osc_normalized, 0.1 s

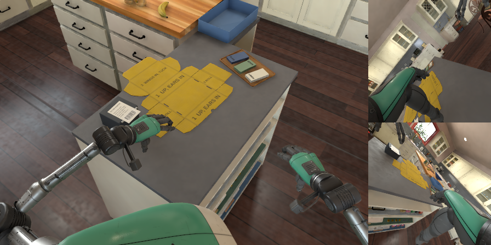R 512 -209 1058, 40 9 -91, 72 59 37, 96, tips 15 -12 123, 21 106 124, 4 106 125, -13 107 122, -28 104 102. L 518 222 1062, 41 -8 -91, -72 58 -38, 96, tips 15 12 123, 21 -106 124, 4 -106 125, -13 -107 122, -28 -104 102. Base. Camera -58 -34 1871, 63 18 -76, 27 -96 0

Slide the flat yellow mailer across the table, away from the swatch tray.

[0.000, 0.000, 0.000, 0.000, 0.000, 0.000, -1.00, 0.000, 0.000, 0.000, 0.000, 0.000, 0.000, 0.000, 0.000, 0.000, 0.000, 0.000, 0.000, 0.000, 0.000, 0.000, 0.000, 0.000, 0.000, 0.000, 0.000, 0.000, -1.00, 0.000, 0.000, 0.000, 0.000, 0.000, 0.000, 0.000, 0.000, 0.000, 0.000, 0.000, 0.000, 0.000, 0.000, 0.000, 0.010, -0.052, 0.041]
